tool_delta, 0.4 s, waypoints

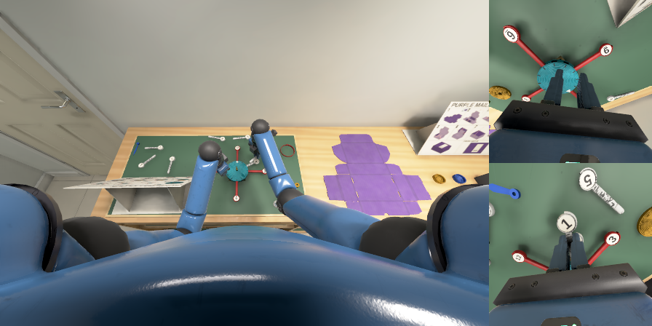R 71 754 452, 3 100 1, 68 -1 -73, 10. L -108 695 333, 5 99 15, -70 -7 71, 28. Base. Head 0 62. Camera 830, 0 88 47, 100 0 0

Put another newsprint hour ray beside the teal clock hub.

R493445513502503467490 L500500502500500500500 B500500500
